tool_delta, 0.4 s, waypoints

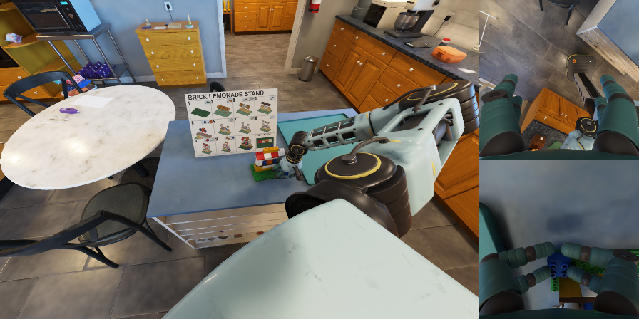R 212 632 392, -1 100 2, -98 0 -20, 7, tips 19 -13 106, 19 10 105, -19 18 107, -19 -19 107. L -466 81 -81, 0 100 0, 75 0 66, 112, tips 19 66 131, 19 -66 131, -19 -66 131, -19 66 131. Base. Head -41 52. Camera 645, 0 79 61, 100 0 0

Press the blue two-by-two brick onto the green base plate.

R500499498500501500523t500488504i500515505m500507503r500494503 L502503500500500500500 B500500500 E501500
